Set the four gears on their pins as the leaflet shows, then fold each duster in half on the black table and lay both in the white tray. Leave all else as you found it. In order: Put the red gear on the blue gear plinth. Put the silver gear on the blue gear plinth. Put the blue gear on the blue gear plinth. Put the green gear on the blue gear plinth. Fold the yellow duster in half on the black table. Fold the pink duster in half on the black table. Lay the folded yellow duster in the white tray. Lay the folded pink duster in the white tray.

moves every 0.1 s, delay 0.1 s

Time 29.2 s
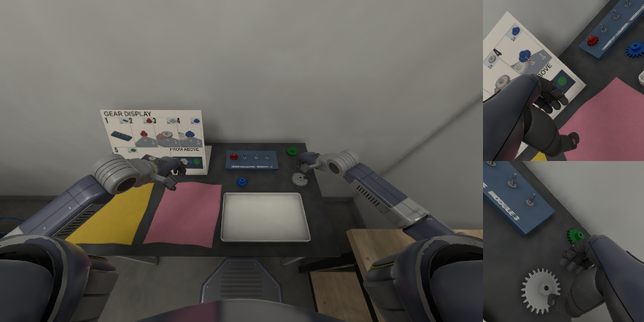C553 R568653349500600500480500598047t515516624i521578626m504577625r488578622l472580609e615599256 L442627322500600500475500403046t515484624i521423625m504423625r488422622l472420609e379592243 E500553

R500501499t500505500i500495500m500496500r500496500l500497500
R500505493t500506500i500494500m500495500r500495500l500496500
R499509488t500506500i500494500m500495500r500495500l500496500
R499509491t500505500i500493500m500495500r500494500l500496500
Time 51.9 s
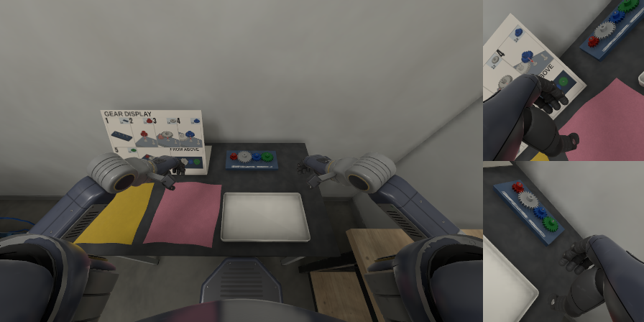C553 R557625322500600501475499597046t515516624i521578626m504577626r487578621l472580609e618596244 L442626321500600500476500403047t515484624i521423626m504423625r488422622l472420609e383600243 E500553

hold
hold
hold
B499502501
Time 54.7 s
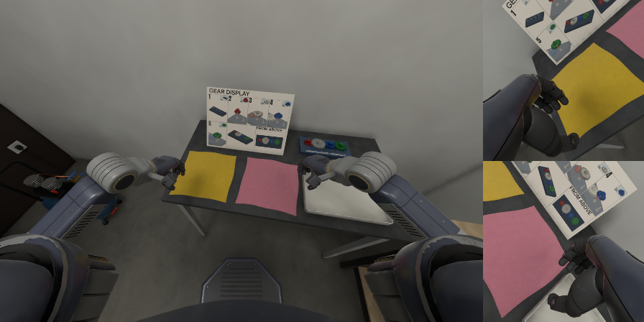C553 R557625322500600500475500597046t515516624i521578626m504577626r487578621l472580609e618596245 L442626321500600500476500403047t515484624i521423626m504423625r488422622l472420609e383600243 E500553

R488504505500501500500t500502500i500497500m500498500r500499500 L498507511t500498500i500502500m500501500r500502500l500503500
R474509511500502500500t500503500i500498500m500499500r500495500l500495500 L495514523499501500500t500495500i500505499m500504500r500505500l500505500
R463512516499503500500t500508499i500495499m500497499 L493520532499502500500i500505499l500505500
R458514518499504500500t500502500i500498500m500499500 L491523538499502500500t500497500i500502500m501500500
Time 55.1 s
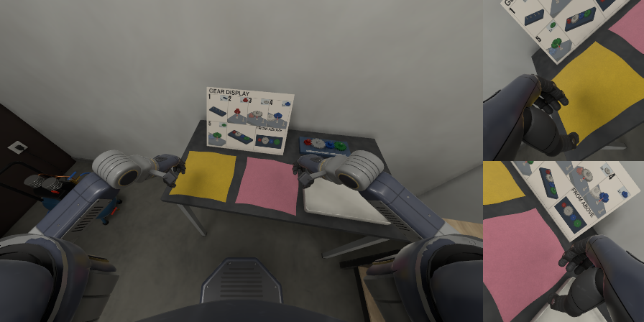C553 R549628325500600499477501597042t515518624i521576626m504576626r487575621l472577609e613600258 L440630329500600499475499403041t515481624i521426625m504425625r488426622l472423609e384601248 E500553

R456514518500504500500t500506499i500495499m500497499e474510549 L491524539499503500500t501493499i500503500m500501500
R456514517500504500500t500499500i500499500m500498500e471508547 L491523539499503500500t500499500i500499500m500500501
R456514517500504500500t500504500i500497500e467508544 L491523539500502501500t500494499i500503500m500503500
R456514518499504500500t500498500i500501500e464507539 L492524539500502501500t500502500i500499500m500501500
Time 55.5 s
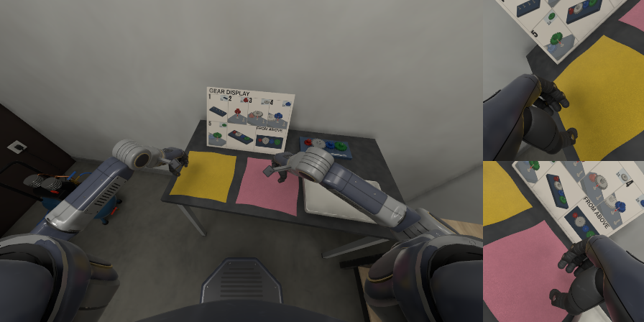C553 R530635333500600498483502599035t515523624i521572625m504573625r487573621l472575609e601604278 L436641346500600496471496404035t515477624i521428625m504426625r488427622l472425609e387601259 E500553

R456514518499504501500e462504535 L492523536500502500500t500502501m500501500
R455515518500504501500t500498500e461502532 L493522531500502500500
R456515518500504500500e460501529 L496522520500501500500
R456514518500503500500e459499526 L498520509500501500500
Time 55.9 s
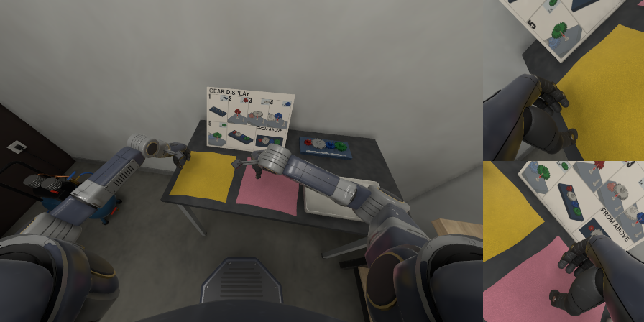C553 R510642342500600496489504599036t515522624i521572625m504572625r487573621l472575609e583605292 L433652361499600494468494405036t515478625i521427625m504428625r488427622l472425609e391601269 E500553

R456513518500503501500e458497523 L500512502
R457513518500504501500e457495520
R460514517500504501500e458494516
R464514516500503501500e462494512
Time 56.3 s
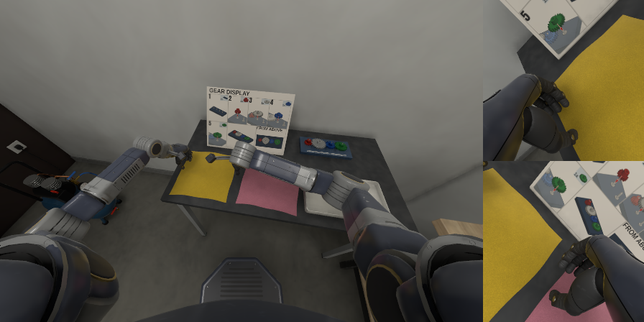C553 R490648350500600494495506600036t515522624i521572625m504572625r487573621l472575609e564603301 L433656362499600494467494406036t515479625i521427625m504428625r488427622l472425609e392601270 E500553

R476517510500503501500e473498505
R489519505
R498512502501501501500
R501503500
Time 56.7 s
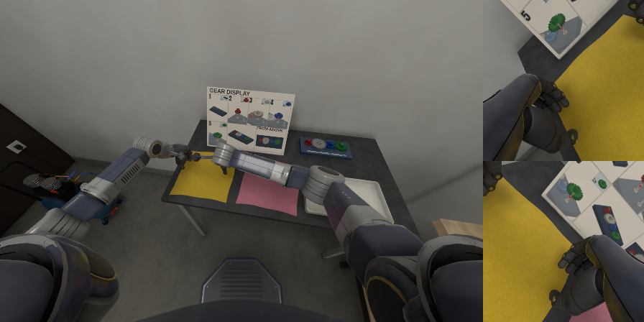C553 R481656354499600493499506600036t515522624i521572625m504572625r487573621l472575609e556603302 L433656362499600494468494406036t515479625i521427625m504428625r488427622l472425609e392601269 E500553

L501499499
hold
hold
hold
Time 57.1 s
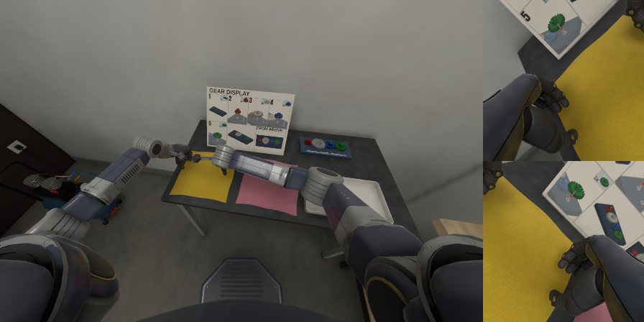C553 R481656354499600494499506600036t515522624i521572625m504572625r487573621l472575609e556603302 L433656362499600494467494406036t515479625i521427625m504428625r488427622l472425609e392602269 E500553

hold
R502500500 L502499500
hold
hold
hold
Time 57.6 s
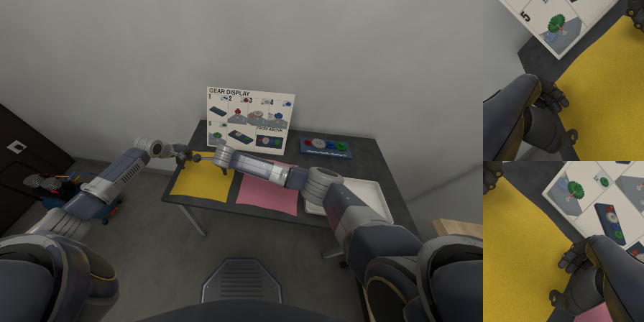C553 R481656354499600494499506600036t515522624i521572625m504572625r487573621l472575609e556603302 L433656362499600494467494406036t515479625i521427625m504428625r488427622l472425609e392601270 E500553

R501508499499499500500 L501508497499499500500
R501517499498499500500 L501517496498498501500
R501517499 L501518497
R501513499 L501514499
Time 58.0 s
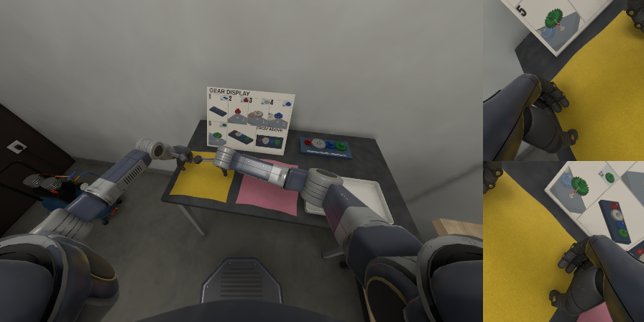C553 R481661354499600492498508600036t515522624i521572625m504572625r487573621l472575609e556605301 L433661362499600492469492405036t515479625i521427625m504428625r488427622l472425609e393604270 E500553

R501509499 L501509499
R501505499 L501505498e500499502
R501502498 L501502498
R500501496 L500501496
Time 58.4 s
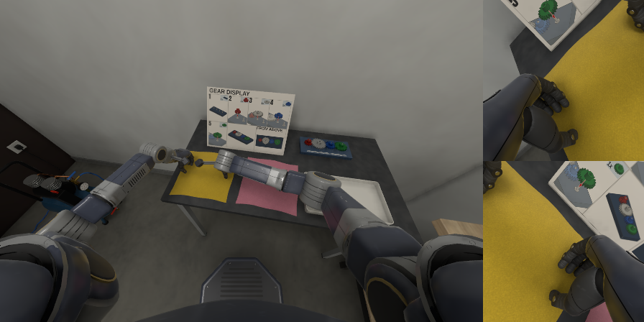C553 R481665355499600492498508600036t515522624i521572625m504572625r487573621l472575609e555606300 L433665362498600493469493405036t515478625i521428625m504428625r488427622l472425609e394604270 E500553

R500500491 L500501491i500500501
R499500487m501499500 L499501486
R499501486e502501499 L499502484
R499500487500499500500m501498500 L499502486m500502500
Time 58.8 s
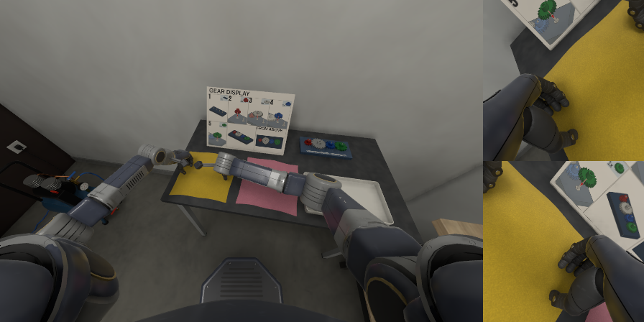C553 R481665351499600493498507600037t515522624i521572625m504574625r487573621l472575609e556607299 L432664358499600493469493405038t515479625i521424626m504427625r488427622l472425609e392605265 E500553

R500499492503499500500 L500501491503500499500i500506499
R500498498507500499500m500498500 L500500496507500499500i500507499
R501499501508501499500 L501500499507500499500i500506499
R501501500506500499500m499500500 L501501501505500499500i500501500
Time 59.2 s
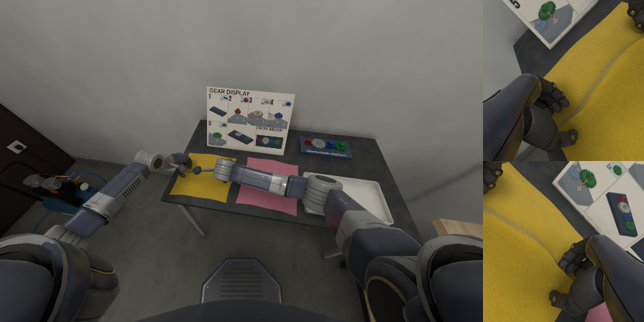C553 R480665349500600500498500600036t515522624i521572625m505572625r487573621l472575609e557608299 L432665356500600500469500405035t515479625i521429625m504428625r488427622l472425609e393608259 E500553

R501502500 L501501500i500499500
R501501500m500501500 Li500498500
L501502500t500499499
Lt500498499
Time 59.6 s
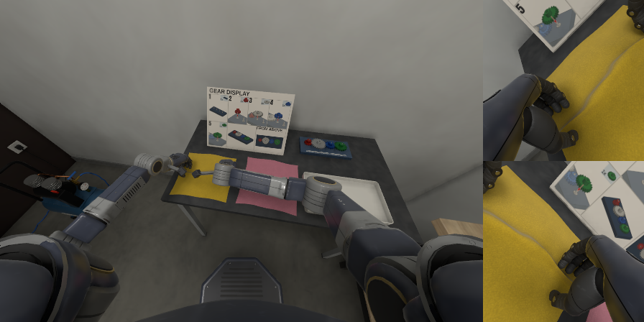C553 R481665350501600503497497600036t515521624i521572625m504572625r487573621l472575609e557608299 L432665357500600503469503405037t515480625i521428625m504428625r488427622l472425609e393609259 E500553

Rt500503500i500497500m500496500r500497500l500497500 Lt500493500i500504500m500505500r500505500l500505500
R501500501t500504500i500496500r500496500l500496500 L501500501t500495500r500506500l500506500
R501500502m500495500r500496500l500495500 L501500502t500498500i500504500m500505500r500506500l500506500
R501500503t500504500i500496500m500495500r500496500l500495500 L501500503t500501500i500504500m500505500r500506500l500505500
